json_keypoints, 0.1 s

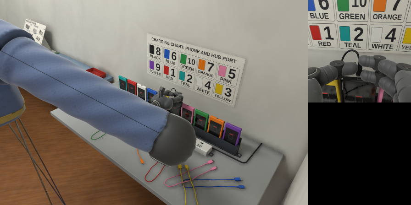R 839 -277 1040, 97 18 -15, 18 -98 -4, 2, tips 0 -15 159, 15 7 161, -15 13 161. Base. Camera 39 -950 1661, 58 61 -54, 73 -69 1
{"arm": {"points": [721.9, -298.6, 1057.6, 836.6, -265.8, 1040.5, 840.6, -287.4, 1039.5], "thumb": [0.0, -14.7, 158.8], "index": [15.2, 6.9, 161.1], "middle": [-15.2, 12.7, 161.0]}, "base": [0.0, 0.0, 0.000]}

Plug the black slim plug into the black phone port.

{"arm": {"points": [719.4, -299.0, 1063.2, 834.2, -267.2, 1046.1, 837.8, -286.9, 1045.2], "thumb": [0.0, -4.0, 152.6], "index": [15.2, -2.6, 155.1], "middle": [-15.2, 2.5, 155.7]}, "base": [0.0, -0.1, 0.000]}
